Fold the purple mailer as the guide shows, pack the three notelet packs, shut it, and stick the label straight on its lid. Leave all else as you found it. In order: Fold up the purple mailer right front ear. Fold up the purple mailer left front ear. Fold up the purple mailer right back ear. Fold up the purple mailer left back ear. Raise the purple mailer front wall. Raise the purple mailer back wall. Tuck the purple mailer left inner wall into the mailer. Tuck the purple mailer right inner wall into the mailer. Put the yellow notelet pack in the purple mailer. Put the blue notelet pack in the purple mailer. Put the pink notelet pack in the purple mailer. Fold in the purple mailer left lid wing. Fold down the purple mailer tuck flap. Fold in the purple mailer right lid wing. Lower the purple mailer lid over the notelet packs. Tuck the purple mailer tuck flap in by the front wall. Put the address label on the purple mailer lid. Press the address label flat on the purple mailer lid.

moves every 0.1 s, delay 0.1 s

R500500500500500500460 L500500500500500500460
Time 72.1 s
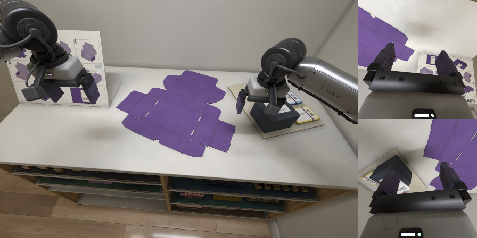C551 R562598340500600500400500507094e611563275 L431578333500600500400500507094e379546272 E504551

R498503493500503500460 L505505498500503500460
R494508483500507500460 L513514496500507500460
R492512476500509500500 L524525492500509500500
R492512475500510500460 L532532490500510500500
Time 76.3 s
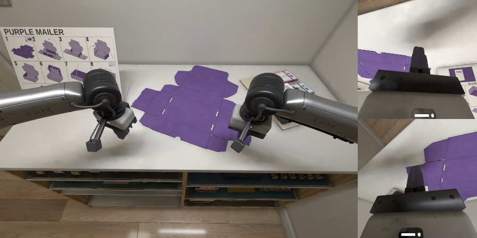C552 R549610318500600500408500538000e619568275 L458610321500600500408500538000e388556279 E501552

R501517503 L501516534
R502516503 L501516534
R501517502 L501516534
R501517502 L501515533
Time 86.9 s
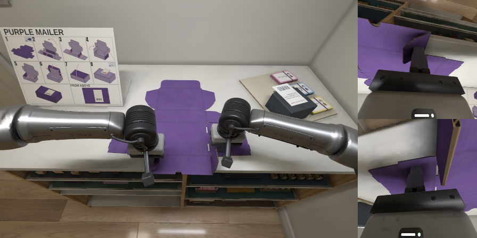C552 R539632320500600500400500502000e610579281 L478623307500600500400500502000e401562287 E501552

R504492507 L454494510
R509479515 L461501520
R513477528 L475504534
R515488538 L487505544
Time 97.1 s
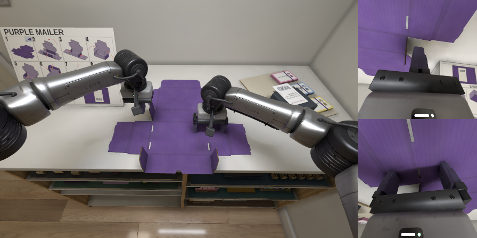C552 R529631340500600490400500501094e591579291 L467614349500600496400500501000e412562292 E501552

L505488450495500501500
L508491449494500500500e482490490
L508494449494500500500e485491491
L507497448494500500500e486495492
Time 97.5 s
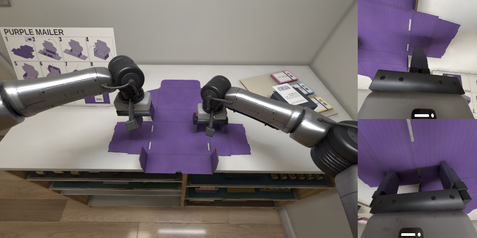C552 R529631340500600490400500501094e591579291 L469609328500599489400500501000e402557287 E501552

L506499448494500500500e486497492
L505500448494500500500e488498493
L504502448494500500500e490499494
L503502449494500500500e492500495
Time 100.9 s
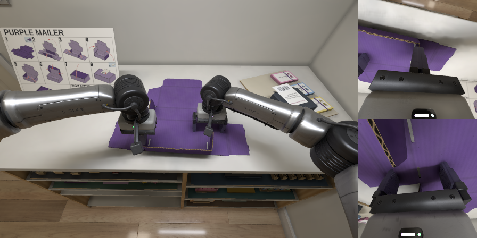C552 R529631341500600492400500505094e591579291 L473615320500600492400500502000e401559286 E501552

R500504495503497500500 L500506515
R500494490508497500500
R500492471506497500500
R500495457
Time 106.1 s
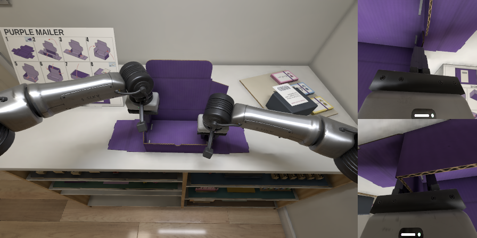C552 R529630333501598521400500506030e601577287 L473617342501600507400500507000e408560290 E501552

hold
R500502500
hold
hold
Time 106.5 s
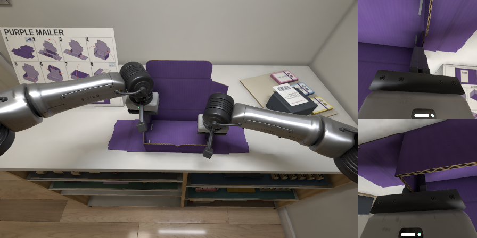C552 R529630334501598521400500505003e601577287 L473617342501600507400500507000e408560290 E501552

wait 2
L497502498499500499500
R501506499 L484494492498500494500
R501509499 L469486487497500489500
L455487490497500486500
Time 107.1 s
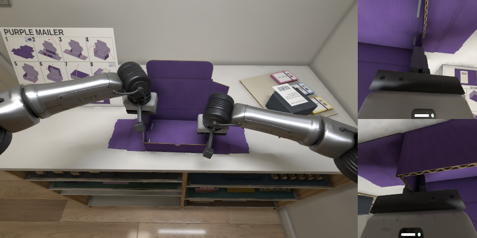C552 R529630334501598521400500505003e600577287 L471616341504600506400504507000e404561289 E501552

L451496495497500486500
R501510499 L449504498497500486500e458513472
L450508499497501486500
L452516500497501486500
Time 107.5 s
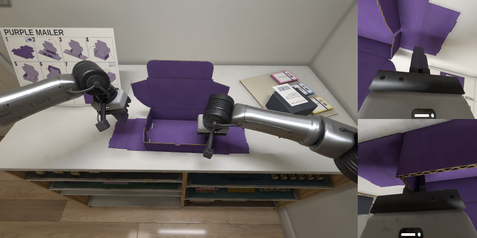C552 R529630334501598521400500505003e601577287 L452613338524597503403524506000e385564277 E501552

L456521501497500486500
L465521501497500486500
L475516500498500487500
L487508500499500491500
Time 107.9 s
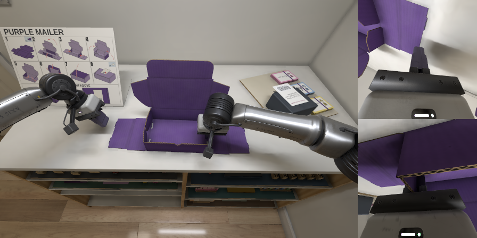C552 R529630334501598521400500505003e601577287 L434620339543590498410543506000e374573268 E501552

L495503499
hold
hold
hold
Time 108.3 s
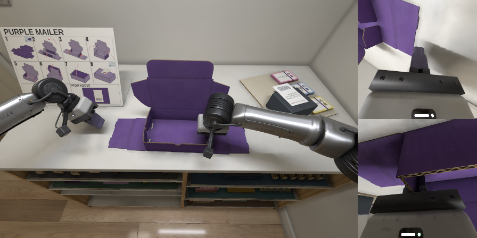C552 R529630334501598521400500505003e601577287 L430622339550586498414550505000e372576266 E501552

hold
L500501498
hold
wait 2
R501509499500501503500 L500508498
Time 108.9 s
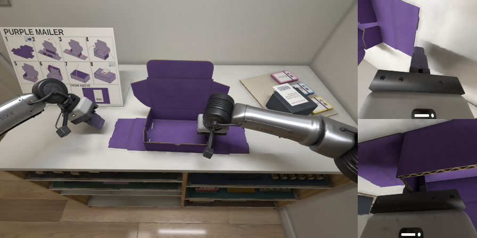C552 R529630334501598521400500505003e601577287 L430622339550586498414550505000e372576266 E501552

R501509499500501505500 L501515497499499500500
R501509499500501507500 L502520495
R501509499500501507500 L505518496500499500500
L518511497e504500504
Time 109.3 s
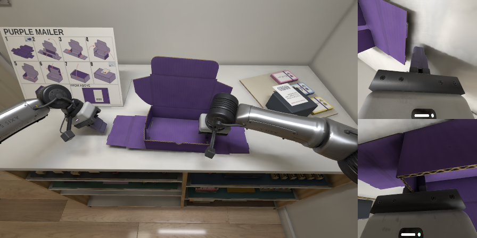C552 R529630334494597521400492505003e603578285 L431628338550586497414550504000e372578266 E501552

R500509499500501502500 L532502497500500499540
L531488498499500493540
R500509499500501500500 L521478498499500486540
R500509499500501497500 L519470498499500482540
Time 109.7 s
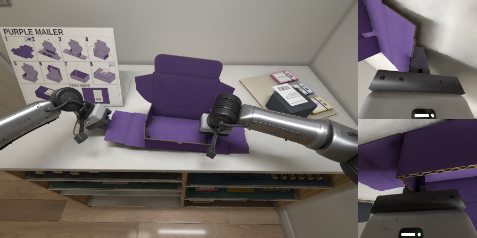C552 R529630334491597521401489505003e605579284 L442627337556583497417556503002e375578268 E501552

R500509499500501494500 L526468497499500483540
R500509499499501492500 L533472497500500489537
R500509499499501491500 L537478497
L541488497e515492515
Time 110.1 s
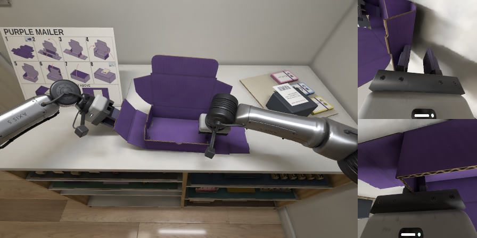C552 R529630334498598522400497505003e603578285 L453615337571571497430571503038e375579269 E501552

L544494497e518492517
L546500497
L545504497500500502500
L531506498500500508500
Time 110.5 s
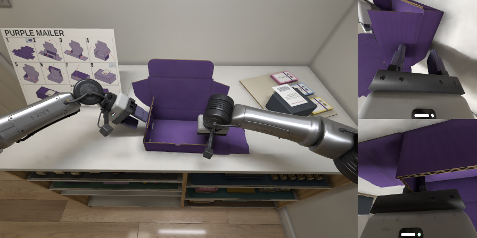C552 R529630334500598521400499505003e601578287 L472613336571571497429571503052e383578276 E501552

L515506498500500515500
L504508499501500519500
L502508499501500521500
L502508499501500521500e520476511
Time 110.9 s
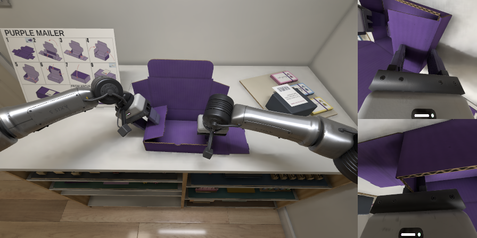C552 R529630334501598521400500505003e601578287 L478616336555584498416555504053e391572282 E501552

L502508499501500521500e524476512
L500510499501500521500
L500513499501500521500
L500514499501499521500
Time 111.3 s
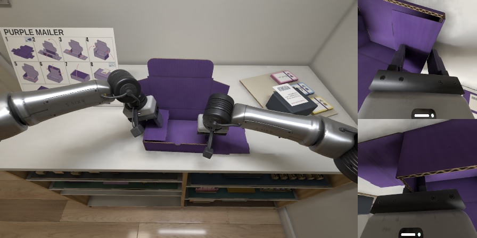C552 R529630334501598521400500506003e601577287 L479618336528596499404528504053e400563287 E501552

L500514498501499521490
L497515499501500521500
L492515499500500520475
L488512499500500515500
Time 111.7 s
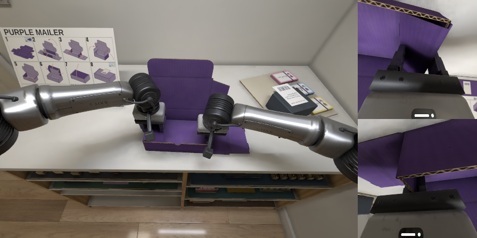C552 R529630334501598521400500506003e601577287 L478624336498600501400498504051e411558291 E501552

L486507499500500510469
L488504499500500505500
L490503499
L490504499500500502490
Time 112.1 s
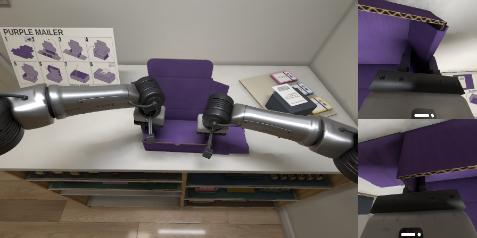C552 R529630334501598521400500506003e600577287 L475626336488599501401488505027e415557292 E501552

L492505499500499503490
L493505499500499503490
L494505499500500503490
L495506499500500502490
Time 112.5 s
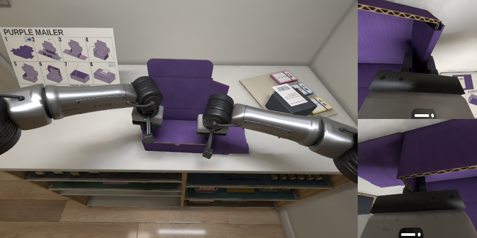C552 R529630334501598521400500506003e600577287 L474626336488599501401488504022e413557292 E501552

L496506499499499495500
L498507499499499488491
L499506499499500491492
L498505498500500497486
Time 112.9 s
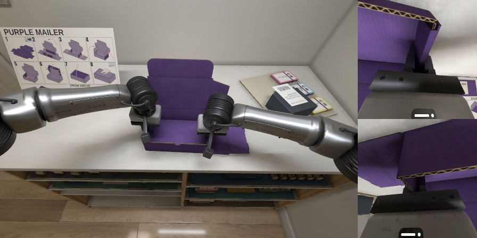C552 R529630334501598521400500505003e601577287 L474626336500600500400500504014e410559291 E501552

hold
hold
hold
R500501498500500500500 L500501498500500500500
hold
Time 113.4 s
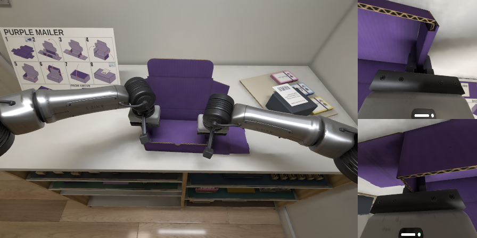C552 R529630334501598521400500505003e601577287 L474627336500600501400500505009e408560290 E501552

hold
R500501500 L500501500
hold
R500500500500500500508 L500503500500500500508
R500499500 L499510501
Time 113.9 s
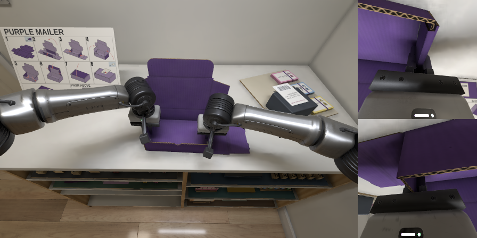C552 R529630334501598521400500505003e601577287 L474626336500600501400500505009e409560290 E501552

R500498500 L498516501499499499500
L498521501
L498523500499499500508
L499523499
